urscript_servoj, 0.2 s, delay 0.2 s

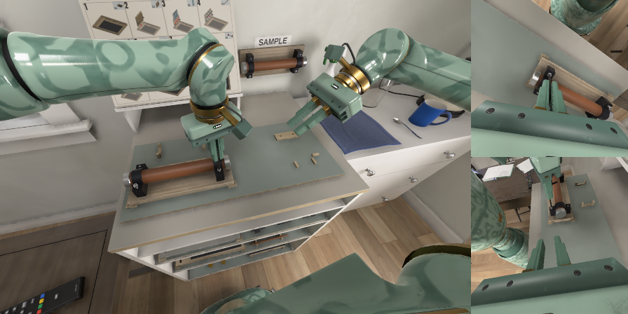R joints 83 83 -65 113 -72 86 -88, 421 -275 183, 2 75 -66, 100 -2 1, 20. L joints 116 -1 -99 86 -104 98 -115, 445 -79 131, 1 -1 -100, -18 98 -1, 4. Torso joints 264. Base. Head -20 49. Camera 170 -27 445, 61 -22 -76, -34 -94 0
servoj([1.4512, 1.4406, -1.1405, 1.9681, -1.2572, 1.5020, -1.5412]) # right
rq_move(208) # right
servoj([2.0257, -0.0229, -1.7238, 1.4929, -1.8196, 1.7149, -2.0044]) # left
rq_move(245) # left
set_torso([0.264])
set_base([0.000, 0.000, 0.0000])
set_head([-0.3518, 0.8621])

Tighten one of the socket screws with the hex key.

servoj([1.4515, 1.4403, -1.1403, 1.9688, -1.2576, 1.5017, -1.5399]) # right
servoj([2.0367, -0.0267, -1.7249, 1.4876, -1.8165, 1.7256, -2.0094]) # left
rq_move(255) # left
set_base([0.000, 0.000, -0.0001])
